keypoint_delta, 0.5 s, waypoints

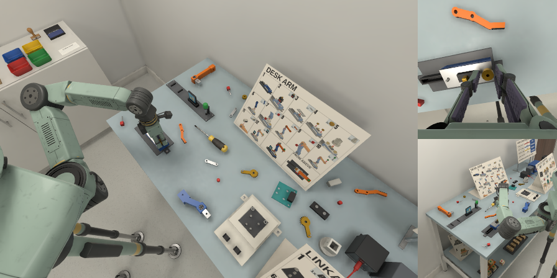R -249 730 426, 0 100 0, 50 0 -87, 31. Base. Camera 795, -5 86 50, 100 5 0

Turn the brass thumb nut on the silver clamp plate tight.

R499500500476500450527501549 B500500500
